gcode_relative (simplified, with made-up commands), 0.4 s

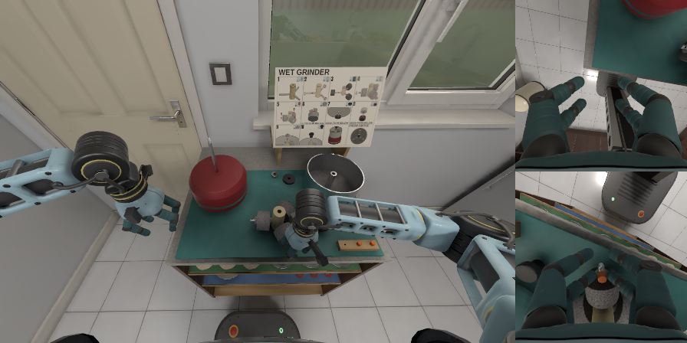R 324 -124 894, -2 -3 -100, -41 91 -2, 19, tips 19 -18 131, 19 17 131, -19 16 130, -19 -15 130. L 337 243 1037, 0 0 -100, 18 -98 0, 44, tips 19 30 131, 19 -30 131, -19 -31 131, -19 30 131. Base. Camera 133 0 1443, 68 -1 -73, -1 -100 0

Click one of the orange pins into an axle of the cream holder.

T1 G91 G1 X-0.2 Y-0.9 Z11.4 A0.5 B0.6 C1.3 S17.6
T1 M100 (thumb) 0.0 2.5 0.0
T1 M100 (index) 0.0 -2.6 0.0
T1 M100 (middle) 0.0 0.6 1.5
T1 M100 (ring) 0.0 1.9 0.3
T2 G91 G1 X0.0 Y0.0 Z0.0 A0.0 B0.0 C0.0 S43.9
